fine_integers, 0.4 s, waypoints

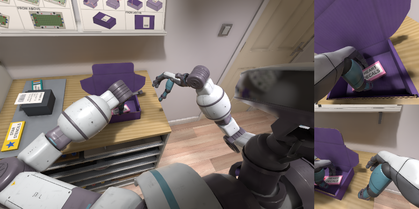R 657 -32 1019, 3 50 -87, 100 -6 -1, 90, tips 21 3 153, 30 113 155, 6 113 154. L 668 194 906, -8 -2 -100, -97 -24 8, 51, tips 21 -19 153, 30 -90 154, 6 -91 154. Base. Camera 80 272 1630, 59 -32 -74, -33 -93 14
65726,-3247,101877,-19925,-18659,-5301,8995,2110,260,15335,3008,11295,15453,558,11295,15436,66825,19428,90558,24201,-18950,-803,5109,2079,-1907,15346,2992,-9020,15415,578,-9092,15415,0,0,0

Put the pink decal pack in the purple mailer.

65758,-3237,101883,-19925,-18660,-5299,8945,2121,296,15337,3004,11230,15446,563,11317,15438,66750,19466,90292,24172,-18917,-919,5526,2156,-1682,15356,2992,-9230,15412,577,-9383,15424,-13,-6,0
